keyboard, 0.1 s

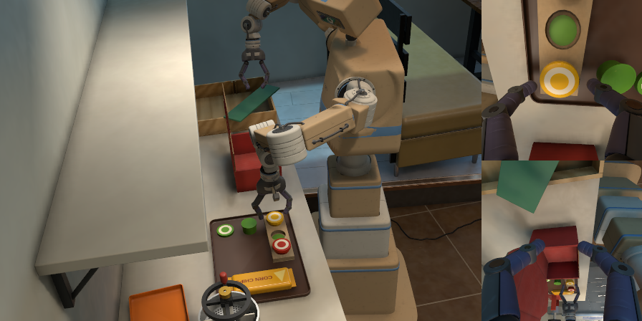R -38 1009 1979, -2 94 -35, 100 0 -6, 42, tips 0 -30 146, 0 29 146. L -4 1169 1384, 1 100 1, -98 1 -21, 65, tips 0 41 146, 0 -41 147. Base. Camera 2049, -5 57 82, 100 9 0

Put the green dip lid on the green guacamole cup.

L> a16 r6 s1 q5
